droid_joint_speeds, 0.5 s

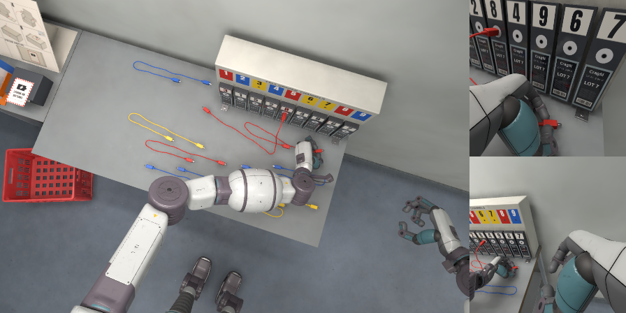R joints 63 76 -66 97 109 -40 16, 652 -404 263, -8 59 -80, 100 5 -7, 13, tips 24 34 133, 26 82 135, 9 54 93. L joints 62 9 -89 69 5 -66 143, 798 -129 -1, 44 -42 -79, -69 -73 0, 2, tips 26 -40 133, 27 -71 136, 9 -54 93. Torso joints 567. Base. Camera 463 57 1286, 14 7 -99, 43 -90 -1

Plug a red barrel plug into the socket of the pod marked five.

[0.00, 0.00, 0.00, 0.00, 0.00, 0.00, 0.00, 0.89, 0.000, 0.000, 0.000, 0.000, 0.000, 0.000, 0.000, 0.000, 0.000, 0.00, 0.00, 0.00, 0.00, 0.00, 0.00, 0.00, 1.00, 0.000, -0.011, -0.004, 0.002, 0.009, -0.004, 0.000, 0.002, -0.014, 0.000, 0.000, 0.000, 0.000]
